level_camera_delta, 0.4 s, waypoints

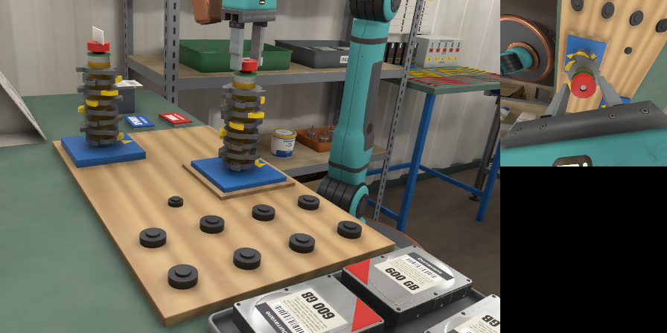R 4 145 876, 0 100 1, -55 1 -84, 54. Camera 1255, 3 38 93, 100 -8 0

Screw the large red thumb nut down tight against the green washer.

R500500501500381499500
